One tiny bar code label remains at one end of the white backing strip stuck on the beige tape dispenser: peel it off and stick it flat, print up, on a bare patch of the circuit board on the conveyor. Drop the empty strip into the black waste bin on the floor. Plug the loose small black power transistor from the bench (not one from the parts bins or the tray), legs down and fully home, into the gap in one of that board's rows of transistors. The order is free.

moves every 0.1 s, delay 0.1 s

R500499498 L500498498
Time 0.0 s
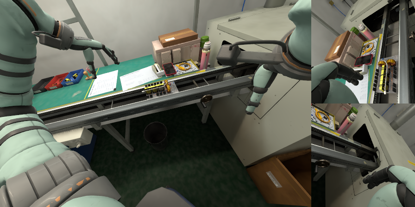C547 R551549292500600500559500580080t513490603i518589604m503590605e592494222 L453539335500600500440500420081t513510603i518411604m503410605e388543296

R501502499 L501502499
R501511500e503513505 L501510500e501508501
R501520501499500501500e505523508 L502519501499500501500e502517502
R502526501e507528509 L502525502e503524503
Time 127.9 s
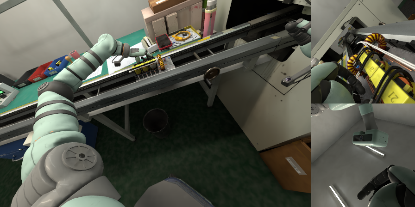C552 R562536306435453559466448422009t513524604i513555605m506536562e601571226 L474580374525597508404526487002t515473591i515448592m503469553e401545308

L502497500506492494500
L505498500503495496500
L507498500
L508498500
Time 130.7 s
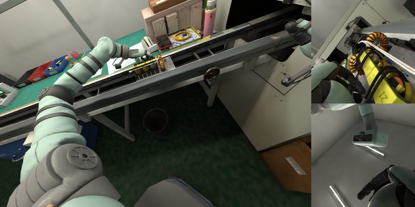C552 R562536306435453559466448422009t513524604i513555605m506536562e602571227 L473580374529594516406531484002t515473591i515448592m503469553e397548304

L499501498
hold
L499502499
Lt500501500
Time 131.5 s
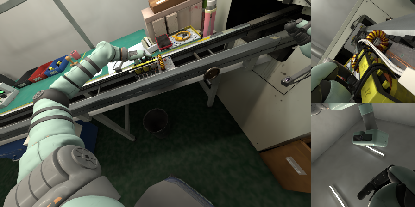C552 R562536306435453560466448422009t513524604i513555605m506536562e601571227 L472580374530593520407534483001t515472590i515448592m503469553e396548304

L500501498499502504500
L500501497498504509500
L500501498499504510500
L500500498499502509500
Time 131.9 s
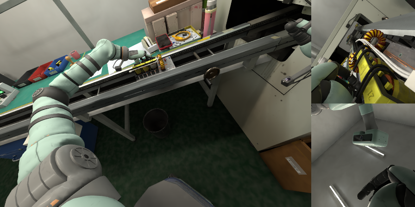C552 R562536306435453560466448422009t513524604i513555605m506536562e601571227 L472581374523596518404525486001t515472590i515448592m503469553e398545306

L500499498499501505500
hold
hold
L501499499
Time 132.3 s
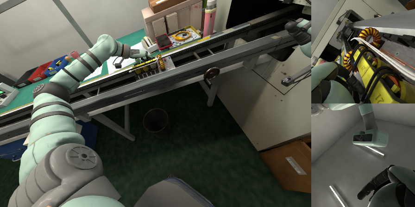C552 R562536306435453559466448422009t513524604i513555605m506536562e601571227 L472581374517597516403519487001t515472590i515448592m503469553e399544306

L502499499
L504499499
L505499499
L504498499497502499500
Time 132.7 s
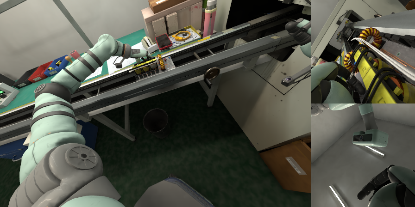C552 R562536306435453559466448422009t513524604i513555605m506536562e602571227 L474581374517597516403519487002t515473590i515448592m503469553e400545307

L503496499493504497500
L502495499491505497500
L501496498492506499500
hold
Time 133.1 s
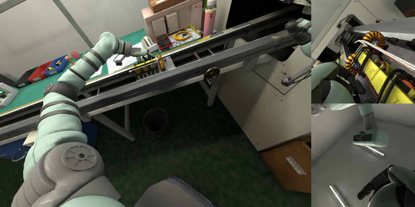C552 R562536306435453560466448422009t513524604i513555605m506536562e601571226 L475580374520598505403521491003t515474591i515448592m503469553e405549311

L501498498499501500500
hold
hold
hold
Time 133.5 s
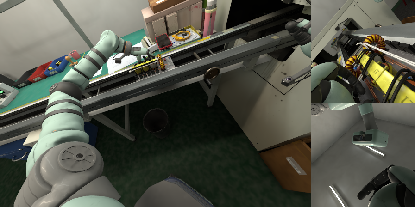C552 R562536306435453559466448422009t513524604i513555605m506536562e602571226 L475580373520598502402521493003t515474591i515448592m503469553e406549311

hold
hold
L498499498
L498500497
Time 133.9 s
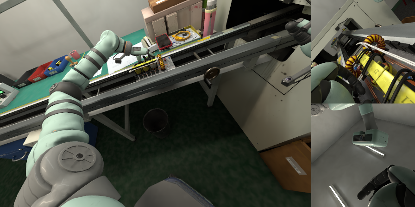C552 R562536306435453559466448422009t513524604i513555605m506536562e601571226 L475580373520598502402521493003t515474591i515448592m503469553e406549311

L499500496
L499499496
L500498496
L500498496
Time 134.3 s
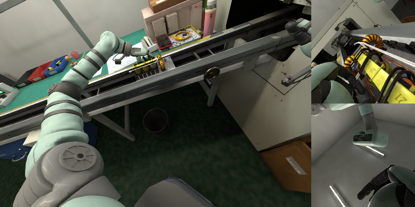C552 R562536306435453559466448422009t513524604i513555605m506536562e601571226 L475581373520598502402521493002t514473590i515448592m503469553e405549310

hold
hold
hold
L500497500501496500500
